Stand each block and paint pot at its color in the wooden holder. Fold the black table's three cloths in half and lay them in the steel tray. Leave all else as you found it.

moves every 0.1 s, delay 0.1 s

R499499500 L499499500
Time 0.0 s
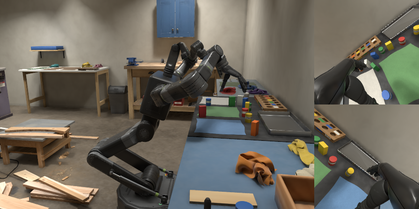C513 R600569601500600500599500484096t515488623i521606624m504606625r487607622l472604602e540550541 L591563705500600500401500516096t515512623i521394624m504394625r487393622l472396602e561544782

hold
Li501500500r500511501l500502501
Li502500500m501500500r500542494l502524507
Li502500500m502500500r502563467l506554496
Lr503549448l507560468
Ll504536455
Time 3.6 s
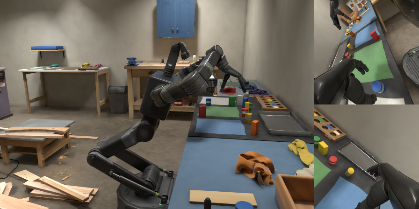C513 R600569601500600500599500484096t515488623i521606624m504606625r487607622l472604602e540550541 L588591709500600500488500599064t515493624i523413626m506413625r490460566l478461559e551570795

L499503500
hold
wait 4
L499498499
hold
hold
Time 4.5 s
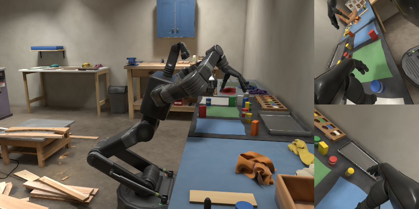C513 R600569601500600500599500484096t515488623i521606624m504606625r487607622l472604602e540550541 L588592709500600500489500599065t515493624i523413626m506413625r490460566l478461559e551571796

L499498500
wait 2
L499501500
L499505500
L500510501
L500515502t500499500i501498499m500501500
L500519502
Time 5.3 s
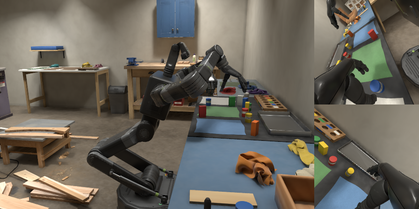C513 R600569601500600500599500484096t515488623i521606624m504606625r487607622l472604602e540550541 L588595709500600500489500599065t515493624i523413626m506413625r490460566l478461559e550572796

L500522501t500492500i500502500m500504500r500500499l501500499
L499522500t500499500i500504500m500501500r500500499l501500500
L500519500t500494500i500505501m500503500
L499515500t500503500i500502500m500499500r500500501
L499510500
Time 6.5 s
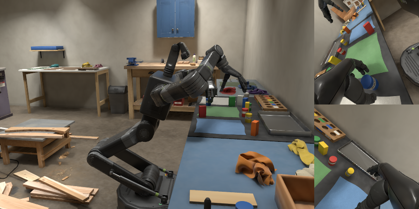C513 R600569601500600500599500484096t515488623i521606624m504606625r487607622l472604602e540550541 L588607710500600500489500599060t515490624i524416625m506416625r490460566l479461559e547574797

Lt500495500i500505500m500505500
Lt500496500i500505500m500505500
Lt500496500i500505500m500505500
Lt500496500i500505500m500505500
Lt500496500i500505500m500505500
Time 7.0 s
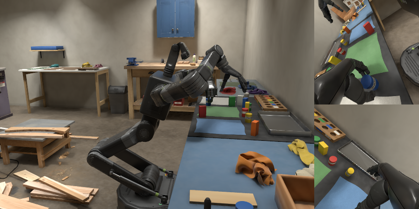C513 R600569601500600500599500484096t515488623i521606624m504606625r487607622l472604602e540550541 L588607710500600500489500599044t515484624i524424625m506424625r490460566l479461559e547574797

Lt500496500i500505500m500505500
Lt500496500i500505500m500505500
Lt500496500i500505500m500505500
Lt500495500i500505500m500505500
Lt500499500i500500499m500505500
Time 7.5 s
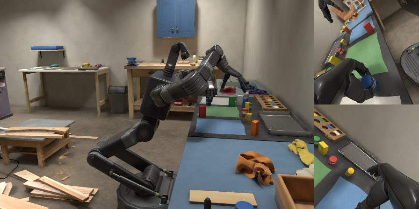C513 R600569601500600500599500484096t515488623i521606624m504606625r487607622l472604602e540550541 L588607709500600500489500599032t515478625i524432626m506432626r490460566l479461559e547574797

Lt500494499i499503499m500502499r500500499
Lt501485496i499507498m500505497r500500497l500500498
Lt501480495i499509498m500508496
Lt501485497i499507499m500507498r500500497l501500497
Lt501485497i499508499m500508498r500500497
Li499509498r500500497l501499498
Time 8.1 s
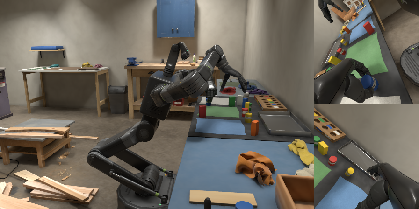C513 R600569601500600500599500484096t515488623i521606624m504606625r487607622l472604602e540550541 L588607710500600500489500599029t515476624i524432625m506432625r490460563l479461557e547574797

Lt501484496m500508497r500500497l500500498
Lr500500497l500500498
Lt502483496m499508497l500500498
Lt502482496r500499497l500499498
Lm500509497l500499498
Lt502481495i498509498
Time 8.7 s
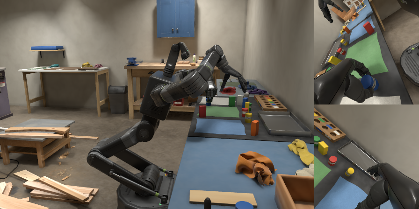C513 R600569601500600500599500484096t515488623i521606624m504606625r487607622l472604602e540550541 L588607710500600500489500599029t515477624i524433625m506433625r490459558l479460552e547574797

L499494500r500499499l500499499
L499487500t502480495
L499475500500498500500i499510497r499499499l500499499
L499464499500496500500i499511497m499510496r499499499
L502455498500494500500t502479494r500498499e511486496
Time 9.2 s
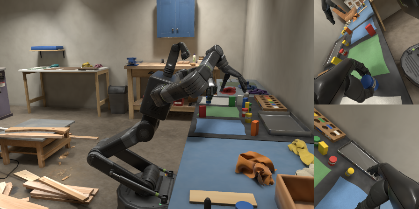C513 R600569601500600500599500484096t515488623i521606624m504606625r487607622l472604602e540550541 L588601710500600500488500599029t515476624i524433625m506433625r490458556l478458551e548574797

L507452497500493500500e516484493
Re500499501 L518459494500490500500r500499500e520481489
L530470490500486500500
L541482486500484500500
L545491485500484500500
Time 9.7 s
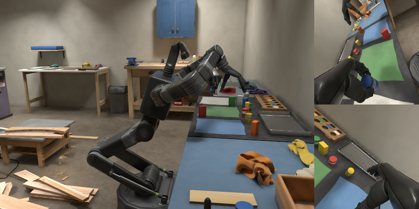C513 R600569601500600500599500484096t515488623i521606624m504606625r487607622l472604602e539550541 L596583707500600500472500596028t515476624i524433625m505433625r490457556l478458551e555567793

L547496484500484500500
L547499485500484499500e524489481
L547499484500483499500
L547499485501483499500
L546499484500484499500
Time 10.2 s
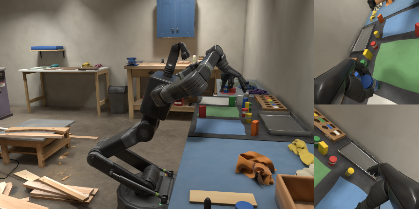C513 R600569601500600500599500484096t515488623i521606624m504606625r487607622l472604602e539550541 L621582699499600500445500584028t515476624i524433625m505433625r490457556l478458551e571560782

L547499484500484499500
L547500484500483499500e524490473
L548499485500483499500e523488471
L547499485500483499500e522489470
L547499485500484499500e522491467
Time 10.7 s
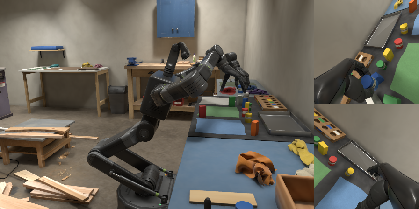C513 R600569601500600500599500484096t515488623i521606624m504606625r487607622l472604602e539550541 L644582692499600500425499566028t515476624i524433625m505433625r490457556l478458551e582555769

L547500485500484499500e522491464
L548499485500484498500
L547500485501483499500
L546500485501483499500
L545507486500484499500
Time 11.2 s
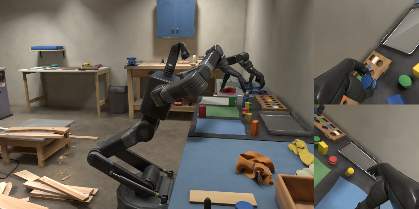C513 R600569601500600500599500484096t515488623i521606624m504606625r487607622l472604602e539550541 L666582685499600500410499544028t515476624i524433625m505433625r490457556l478458551e592552751

L541517488500485499500
L533528492500487499500
L522533495500490499500e509511480
L513530499500494499500e506511490
L507521500500496499500
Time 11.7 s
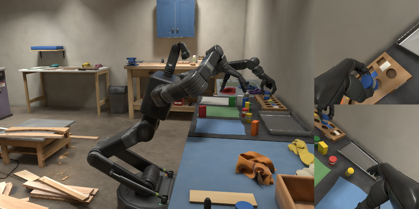C513 R600569601500600500599500484096t515488623i521606624m504606625r487607622l472604602e539550541 L681594681499600500403499526028t515476624i524433625m505433625r490457556l478458551e597555739

L503511500
L501504500
hold
hold
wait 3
L498499502
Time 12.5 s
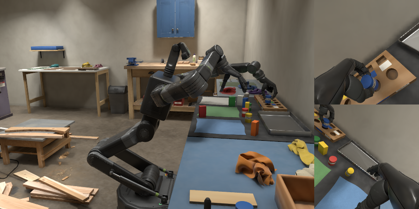C513 R600569601500600500599500484096t515488623i521606624m504606625r487607622l472604602e539550541 L682597681500600500403500524028t515476624i524433625m505433625r490457556l478458551e598557738

hold
hold
L499498500
hold
hold
L499500500498500499500i498512496m501510496
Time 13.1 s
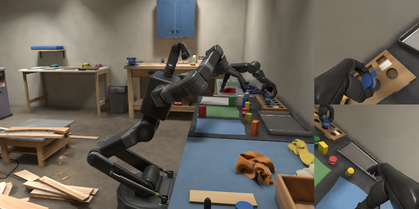C513 R600569601500600500599500484096t515488623i521606624m504606625r487607622l472604602e539550541 L682597681500600500403500524028t515476624i524433625m505433625r490457556l478458551e598557738

L498502499497500499500
L498503500
L498502500
L499502501
L499503500
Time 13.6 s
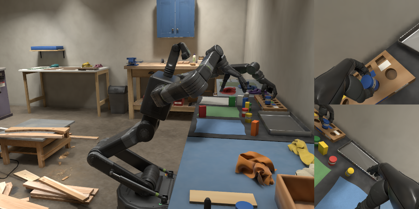C513 R600569601500600500599500484096t515488623i521606624m504606625r487607622l472604602e539550541 L682599681501600497403501524028t515477624i524433625m507433625r490457556l478458551e598558740

L499504501
L499504501
L499504501
L499504500
L499504500
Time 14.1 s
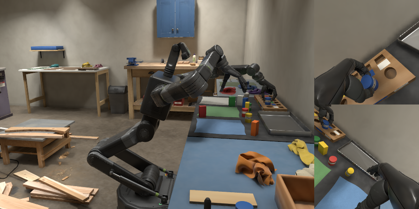C513 R600569601500600500599500484096t515488623i521606624m504606625r487607622l472604602e539550541 L682601681501600497403501524028t515477624i524433625m507433625r490457556l478458551e598559740

L499504500
L499504501
L499504501
L499503501
L499503500
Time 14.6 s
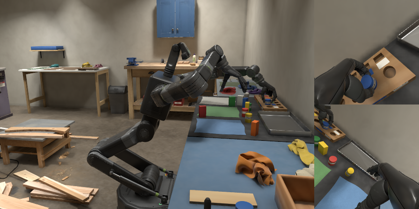C513 R600569601500600500599500484096t515488623i521606624m504606625r487607622l472604602e539550541 L682603681501600497403501524028t515477624i524433625m507433625r490457556l478458551e598560741

L499504500
L499504500
hold
L499499501
hold
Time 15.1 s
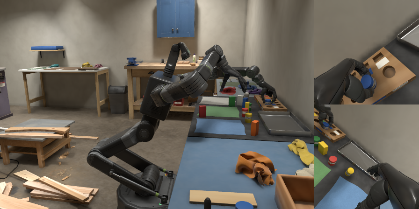C513 R600569601500600500599500484096t515488623i521606624m504606625r487607622l472604602e539550541 L682604681501600497403501524028t515476624i524433625m507433625r490457556l478458551e598561741

hold
hold
hold
hold
Lt503479494i498510497m499509497
Lt501490498i499505499m500504499
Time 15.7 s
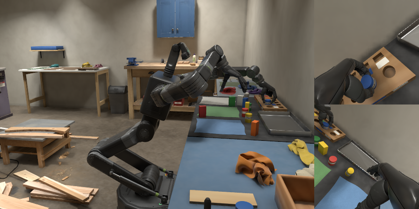C513 R600569601500600500599500484096t515488623i521606624m504606625r487607622l472604602e539550541 L682604681501600497403501524028t515476624i524433625m507433625r490457556l478458551e598561741

Lt500501500i501500500m501500500
Li500499500m500499500
Lt500501500i500499500m500499500
Lt500502500i499498500m500498500
Lt500503500i500497500m500497500
Lt500508500i500490500m500490500r500500503l500501501
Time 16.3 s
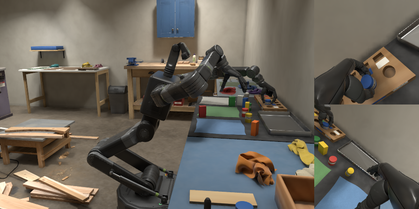C513 R600569601500600500599500484096t515488623i521606624m504606625r487607622l472604602e539550541 L682604681501600497403501524033t515479624i524431625m507431625r490457556l478458551e598561741

Lt500508500i500489500m500489500r500502506l501502505
Lr500501504l500501504
Lr500502505l501501506
Lm499499500r500501504
Lr500502503l501501504
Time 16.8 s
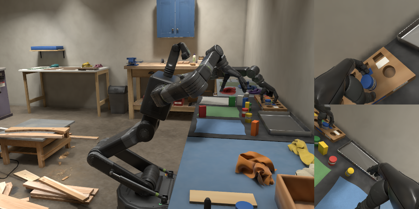C513 R600569601500600500599500484096t515488623i521606624m504606625r487607622l472604602e539550541 L682604681501600497403501524054t515488624i524419625m507419625r490459563l479460557e598561741

L499497500r500500502l500500502
L499494500r500500502l500500501
L498487500
L498479501
L499473500
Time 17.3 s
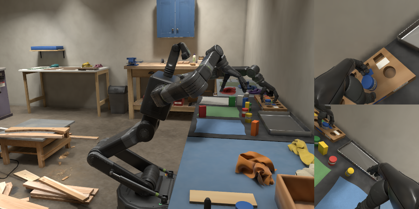C513 R600569601500600500599500484096t515488623i521606624m504606625r487607622l472604602e539550541 L682602681501600498403501524054t515488624i524419625m506419625r490460566l479461560e598560740

L499472500
L499479500
hold
L499496501
hold
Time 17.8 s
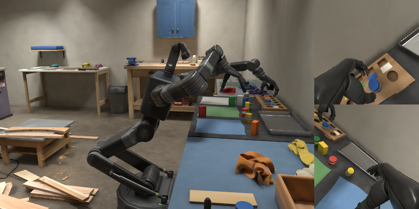C513 R600569601500600500599500484096t515488623i521606624m504606625r487607622l472604602e539550541 L682593681501600497403501524054t515488624i524419625m506419625r490460566l479461560e598557739

hold
L492496499i500499500
L484493497501500500500t500501500i500498500m500498500
L471490493502500500500e494488510
L462490491502501501500t500502500e492486513
L454492487501502501500
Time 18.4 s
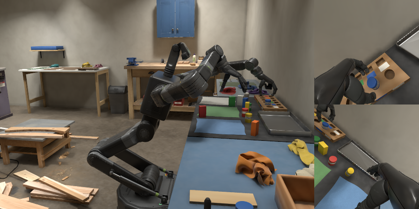C513 R600569601500600500599500484096t515488623i521606624m504606625r487607622l472604602e539550541 L677591680501600499403501524056t515489624i524417625m506417625r490460566l479461560e596555741

L451497486501504501500i500499500m500499500
L449500485500505500500t500501500
L451503486500505500500
L458514488500504501500e496500510
L467527490500503501500e499504506
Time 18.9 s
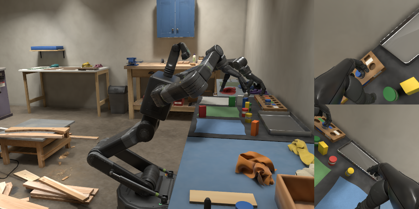C513 R600569601500600500599500484096t515488623i521606624m504606625r487607622l472604602e539550541 L653590672501600500405501530059t515490624i524416625m506416625r490460566l479461560e592551750

L481536495
L492537498
L499529500
L499519500
L499508501
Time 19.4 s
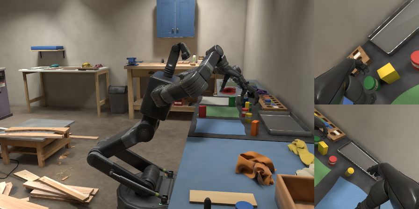C513 R600569601500600500599500484096t515488623i521606624m504606625r487607622l472604602e539550541 L646605670500600500405500532059t515490624i524416625m506416625r490460566l479461560e593555752

L499502501
hold
hold
Lt500495500i500505500m500505500
hold
Lt500495500i500505500m500505500
